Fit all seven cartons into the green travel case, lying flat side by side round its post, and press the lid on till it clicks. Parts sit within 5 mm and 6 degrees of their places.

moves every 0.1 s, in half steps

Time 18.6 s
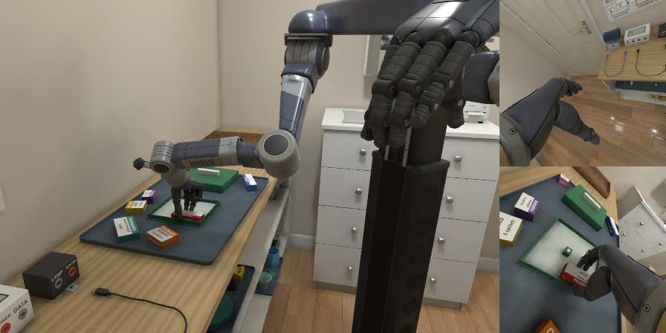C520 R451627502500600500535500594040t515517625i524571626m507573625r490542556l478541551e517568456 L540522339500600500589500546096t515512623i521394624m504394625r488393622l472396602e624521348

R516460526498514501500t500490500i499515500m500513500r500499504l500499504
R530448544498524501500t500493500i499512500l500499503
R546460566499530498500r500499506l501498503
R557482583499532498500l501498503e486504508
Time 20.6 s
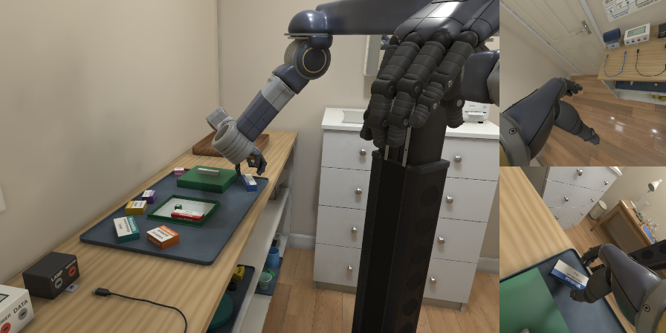C520 R500622572500600499598500520060t515509625i523584626m507585625r490540566l478539559e489571490 L540523339500600500589500546096t515512623i521394624m504394625r487393622l472396602e624521348

hold
hold
R501510502500502500500t500504500i500496500m500495500
R503522501
R503526501t500504500m500495500
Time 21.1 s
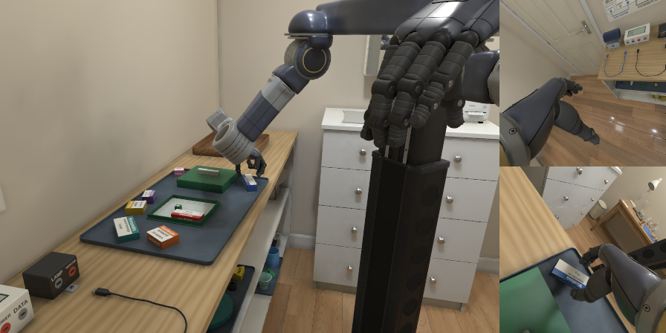C520 R500625572500600499598500519055t515511625i523581626m507581626r490540566l478539559e490571491 L540522339500600500589500546096t515512623i521394624m504394625r487393622l472396602e624521348

R501526502t500504500i500495500m500495500
R501520502m500495500
R500514500t500504500i500495500m500494500
R500508500t500504500i500494500m500494500
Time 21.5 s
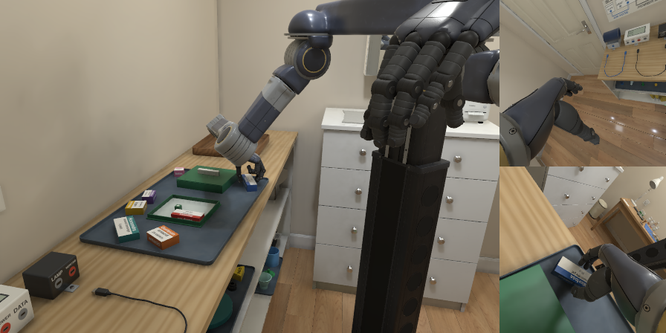C520 R500629572500600499598500519045t515515625i523576626m507575626r490540566l478539559e491572491 L540522339500600500589500546096t515512623i521394624m504394625r487393622l472396602e624521348

R501504502t500504500i500494500m500494500
R503502501502500499500t500505500i500493500m500494500
R503502501t500505500i500493500m500494500
Rt500501500i500493500m500499500
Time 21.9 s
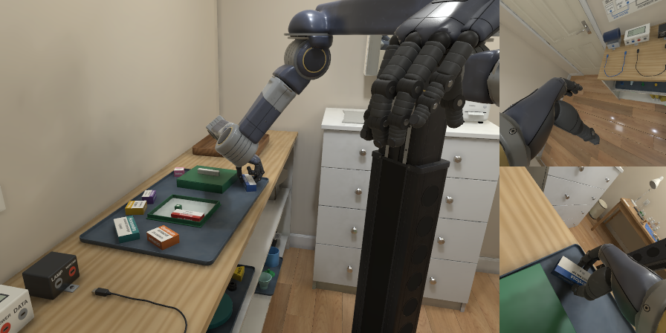C520 R500630572500600500598500519034t515519625i523569626m507568626r490540566l478539559e491573491 L540522339500600500589500546096t515512623i521394624m504394625r488393622l472396602e624521348

R501500502t500504499i500497499m500498499
Rt500509498i500497498m499497498r500500498l501501499
R501502502t501514497i499495498m499495498r500500497l501501497
Rr500500497
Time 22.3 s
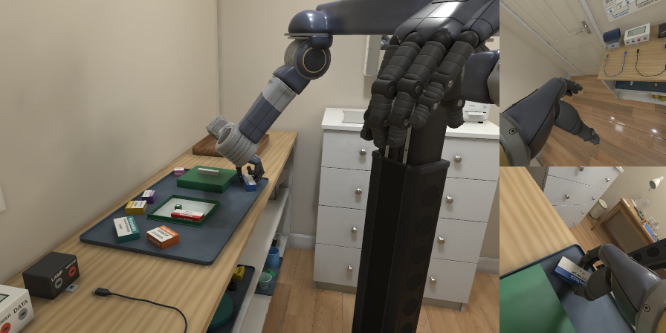C520 R500630573500600500598500519032t515520624i524568625m506568625r490540565l479539558e491573491 L540523339500600500589500546096t515512623i521394624m504394625r487393622l472396602e624521348

R503496501i499494499m500494499r500500497l501500497
R503486501r500500497
R500476500500498500500i500493498m500494498r500500497l500500498
R492458495500492500500
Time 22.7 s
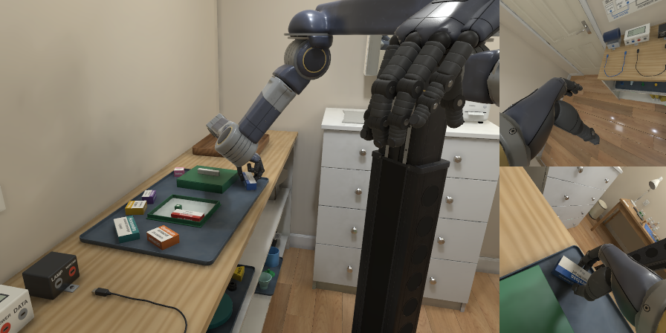C520 R500627572500600500598500520032t515521624i524568626m506568626r490540561l479539555e491572490 L540522339500600500589500546096t515512623i521394624m504394625r487393622l472396602e624521348

R480442486500484500500t500511498r500501497l500501498
R461444472498474501500e503488456
R443458457500466500500e512488446
R429476448500462500500r500501498l500501498
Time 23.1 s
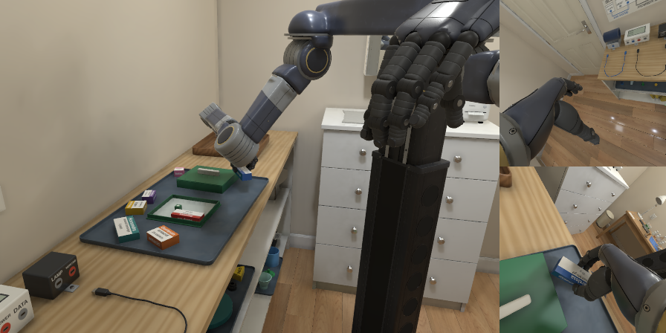C520 R492616566500600500593500537032t515520624i524567625m506567625r490541559l479540553e492570482 L540523339500600500589500546096t515512623i521394624m504394625r488393622l472396602e624521348

R422490442500462500500
R422500440500464500500
R420502443498464501500t501512498r500501499l500501499
R419500443498462501500e516490468
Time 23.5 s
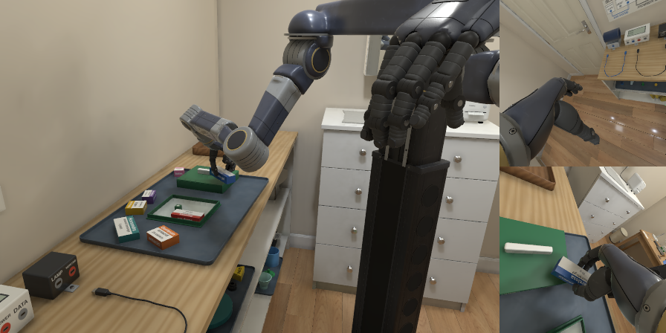C520 R474615553500600500579500562032t515520624i524567625m506567625r490542557l478541551e498570472 L540523339500600500589500546096t515512623i521394624m504394625r487393622l472396602e624521348

R418500441500462500500e512488470
R420500441500462500500
R422500442498464501500
R429502448498464501500
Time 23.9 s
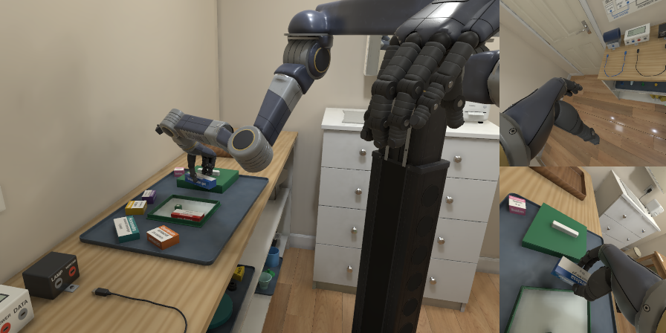C520 R457615540500600500558500581032t515520624i524567625m506567625r490542556l478542551e501568467 L540523339500600500589500546096t515512623i521394624m504394625r488393622l472396602e624521348

R438508455498464501500
R459522471499464503500
R478534487501468502500e525516499
R492534497500478500500e520512501
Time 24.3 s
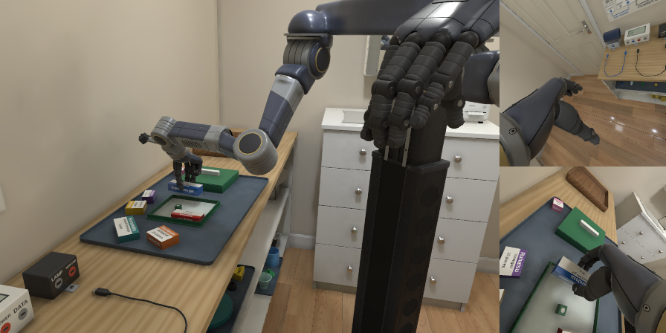C520 R447620533500600500535500594032t515520624i524567625m506567625r490542556l478542551e504570466 L540523339500600500589500546096t515512623i521394624m504394625r488393622l472396602e624521348

R498524501498490501500e510508503
R501514502
hold
hold
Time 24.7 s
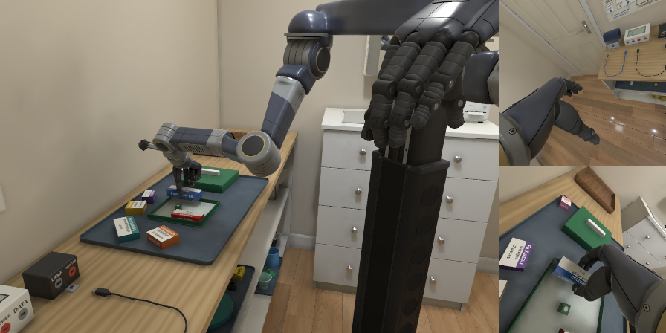C520 R446623533500600500531500595032t515520624i524567625m506567625r490542556l478542551e506571466 L540523339500600500589500546096t515512623i521394624m504394625r487393622l472396602e624521348

hold
R502504506
R502510506502500499500
R502516506
R501518504
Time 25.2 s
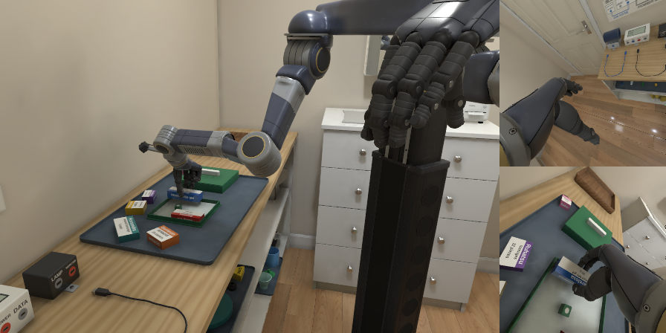C520 R446625533500600501531499595032t515520624i524567625m506567625r490542556l478542551e506572467 L540523339500600500589500546096t515512623i521394624m504394625r487393622l472396602e624521348

R500518506
R497514510
R497508508
Rt502512498i498494499r499501499
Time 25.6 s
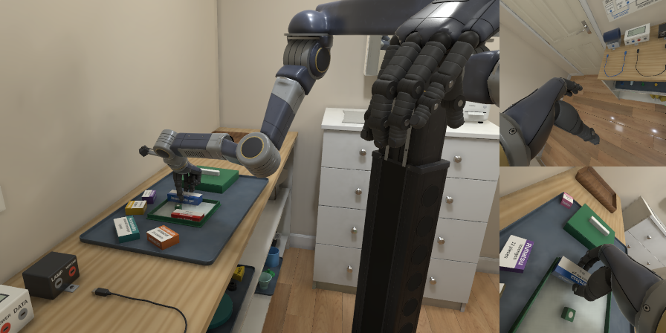C520 R446628534500600501531499595032t515520624i524567625m506567625r490542556l478542551e506572469 L540523339500600500589500546096t515512623i521394624m504394625r488393622l472396602e624521348

hold
hold
Rt501506499i500497499m500497499
R501502502t499500500i501500500m501500500r501500500
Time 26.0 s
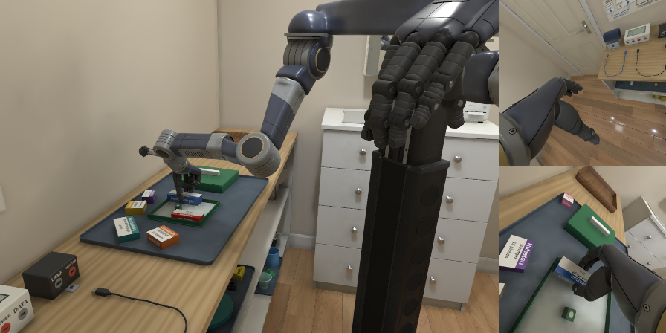C520 R446628534500600501531499595033t515520624i523568625m506568625r490543556l478542551e506572469 L540523339500600500589500546096t515512623i521394624m504394625r487393622l472396602e624521348

R501500502t500498500i501501500m500502500
R501496502t500498500i500503500m500503500
R501488504t500497500i500504500m499504500
R502480506500496500500t500493500i500510500m500510500r500498502l500499501
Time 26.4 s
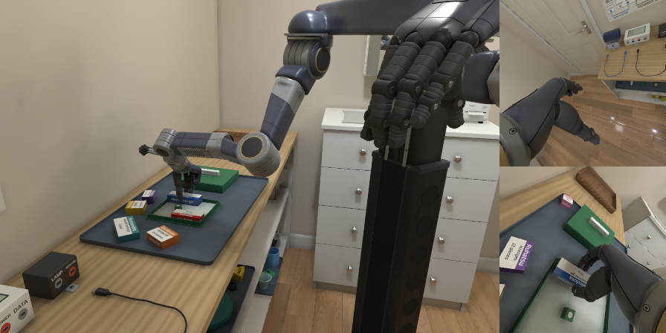C520 R446627535500600501530499595040t515517624i524571626m506572625r491543556l478542551e505572468 L540523339500600500589500546096t515512623i521394624m504394625r487393622l472396602e624521348

R499460513500484500500t500489500i500514500m500514500r500497504l501498505
R496446523500472500500t500494500m500511500r499498506l500498504
R492460535500464500500l501498506e503502501
R489482545498462501500
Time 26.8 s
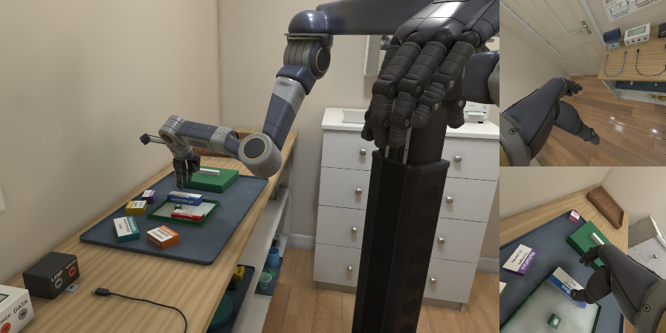C520 R444618540500600500509500600060t515509624i524584626m506584625r490540562l478539557e507573468 L541523339500600500589500546096t515512623i521394624m504394625r487393622l472396602e624521348

R489496549500462500500r500500502l501499504
R489500551500462500500r500500502l500500502
R489500551500462500500r500500502
R489500549500464500500r500500502
